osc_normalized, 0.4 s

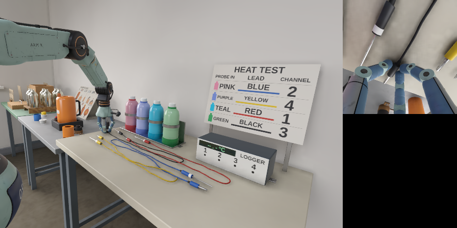R 454 493 17, 3 7 -100, -100 -6 -3, 12, tips 0 -25 150, 7 4 147, -8 4 147. Base. Camera 97 -516 345, 63 75 -20, 77 -64 6

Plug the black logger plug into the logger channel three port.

[0.000, 0.000, 0.000, 0.000, 0.000, 0.000, 0.75, 0.000, -0.033, -0.009, 0.000, 0.000, 0.000, -0.006, 0.004, 0.001, 0.000, 0.000, 0.000]
